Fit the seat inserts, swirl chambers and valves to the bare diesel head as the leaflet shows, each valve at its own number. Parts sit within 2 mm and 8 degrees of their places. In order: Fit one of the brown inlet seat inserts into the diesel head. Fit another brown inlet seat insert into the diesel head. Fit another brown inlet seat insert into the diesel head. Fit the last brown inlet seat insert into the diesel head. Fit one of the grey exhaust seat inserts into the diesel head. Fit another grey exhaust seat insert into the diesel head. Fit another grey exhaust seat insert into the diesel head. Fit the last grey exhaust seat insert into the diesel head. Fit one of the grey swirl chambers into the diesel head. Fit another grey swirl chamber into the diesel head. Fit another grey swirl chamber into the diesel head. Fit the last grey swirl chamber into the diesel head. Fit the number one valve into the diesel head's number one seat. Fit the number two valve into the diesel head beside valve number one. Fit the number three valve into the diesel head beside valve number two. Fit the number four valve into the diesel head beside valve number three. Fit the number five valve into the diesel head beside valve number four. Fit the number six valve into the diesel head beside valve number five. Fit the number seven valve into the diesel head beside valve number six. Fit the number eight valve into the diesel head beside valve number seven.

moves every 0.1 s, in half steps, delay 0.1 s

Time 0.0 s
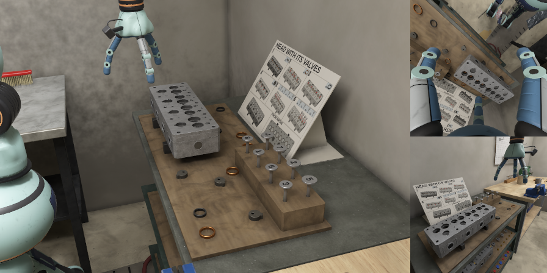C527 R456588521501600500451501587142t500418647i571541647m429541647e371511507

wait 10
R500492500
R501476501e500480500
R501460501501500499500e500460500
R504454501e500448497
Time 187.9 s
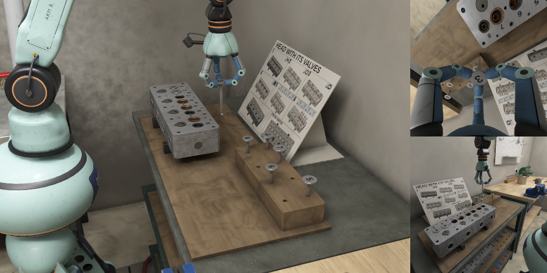C527 R507605535500600500574500567023t500480632i518510631m484509631e430507519

R450500595
R450500595
R447500595
R448502594
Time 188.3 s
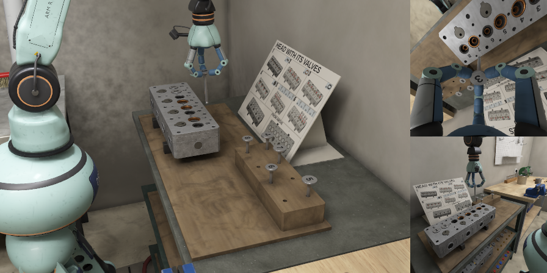C527 R496605556500600500574500567023t500480632i518509631m485509631e424505524

R449504592
R448506594
R448508597
R448510597500500500500
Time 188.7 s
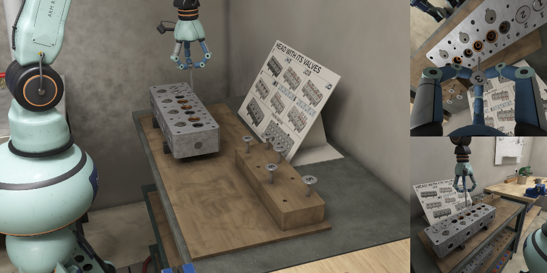C527 R485606577500600500574500567023t500480632i518509631m485509631e422505530

R449512592
R459518576501500501500
R469522556
R484526532
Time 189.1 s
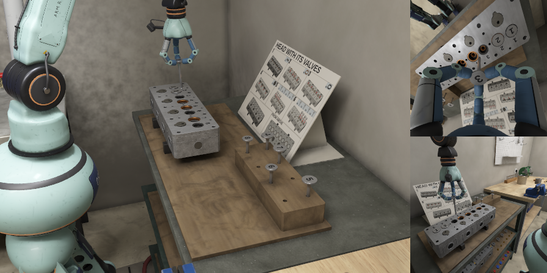C527 R475609596500600499574500567023t500480632i518509631m485509631e422507538

R495526512
R499520501t500517488m520488484
R500512500
hold
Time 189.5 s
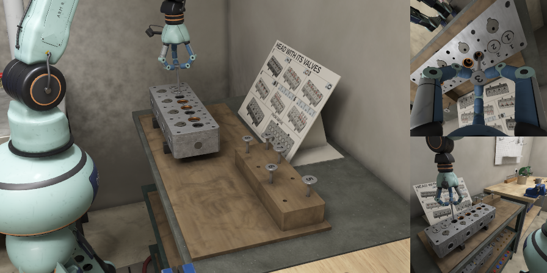C527 R474614599500600500574500567023t500480632i518509631m485509631e423509542

R501502499
hold
hold
hold
R501510499500498500500
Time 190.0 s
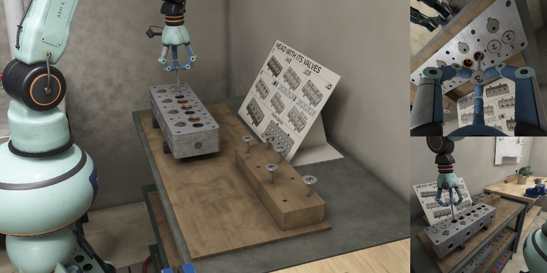C527 R474615598500600500574500567023t500480632i518509631m485509631e423509542

R501524496
R501532499
R500536500
R500538500
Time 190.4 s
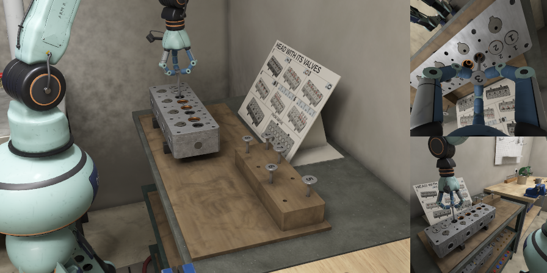C527 R474619598500600500573500568023t500480632i518509631m485509631e425510543

R500540500
R501540501
R501538501
R501538501
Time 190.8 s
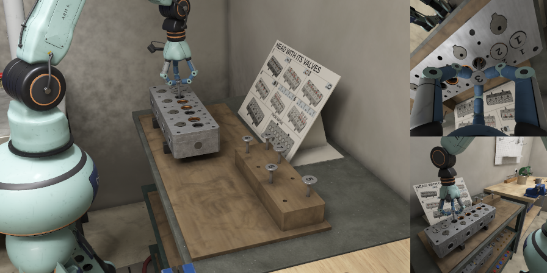C527 R474628598500600500573500568023t500480632i518509631m485509631e428513546

R500538500
R500534500
R500526500i477487482m520487485
R500518500
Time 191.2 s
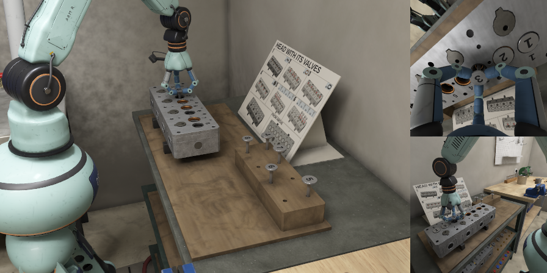C527 R474636598500600500573500568023t500480631i518509631m485509631e431516549

R500510500
hold
hold
hold
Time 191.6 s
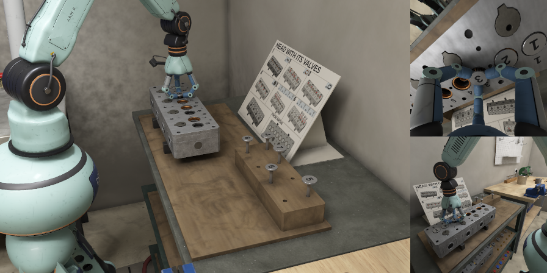C527 R474639598500600500573500568023t500480631i517510631m484509631e432517551

Rt500509494i488492492m512493492
R500498500t500501500i499500500m501500500
Rt500498500i501501500m499501500
Rt500496500i503502500m497502500
Rt500496499i503501499m497502499
hold
Rt500499500i501501500m497502500
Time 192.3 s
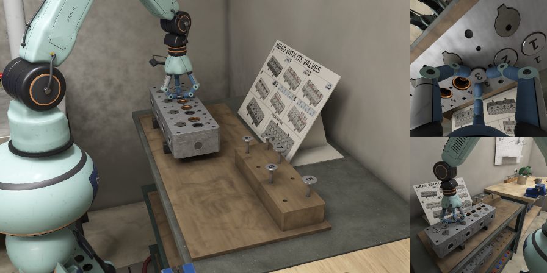C527 R474639598500600500573500568030t500475632i520512631m481510632e432517550

Rt500499501i501501501m497502501
hold
hold
R501486499500492500500t500495500i506503501m495503500
R504472496500486500500m495503500
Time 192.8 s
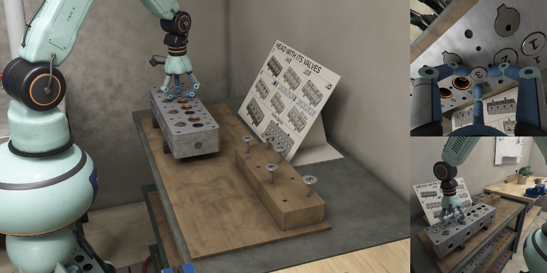C527 R474639598500600500573500568036t500473632i522513632m478513632e432517550

R519462480500484500500
R537456463500484500500
R556460446500486500500
R568470433500486500500
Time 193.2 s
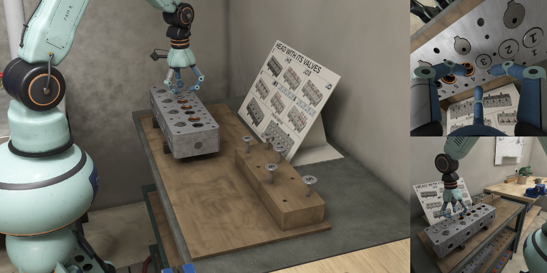C527 R479631594500600500565500576046t500469632i527516632m473515632e430514545

R574480427500484500500
R575486425500484500500
R575492425499484499500
R577496424499484499500
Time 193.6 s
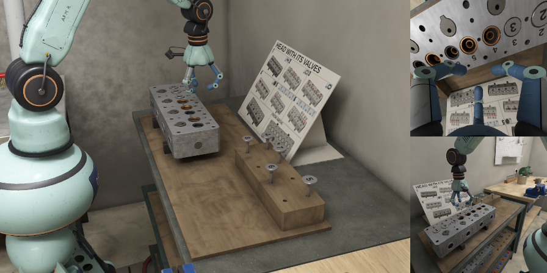C527 R494626578499600501556499583047t500468632i527516632m473516632e435513538

R575500425499486499500
R575502425499486499500
R574504427499484499500
R574506427499484499500
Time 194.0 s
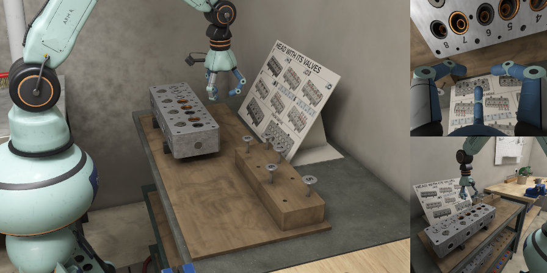C527 R511625560500600501545500589047t500468632i527516632m473516632e442516532

R575510425500486500500
R575514425500486500500
R575518425499484499500
R573522428500484497500
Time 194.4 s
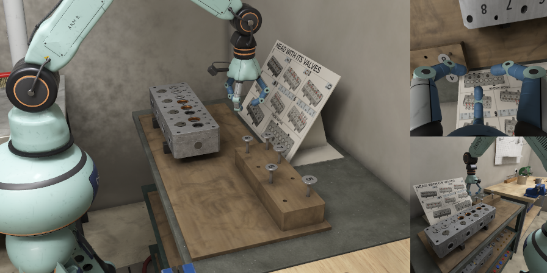C527 R527627544499600501535500594047t500468632i527516632m473516632e452523526

R560528441500486497500
R545532455499486499500
R523528478
R507524493
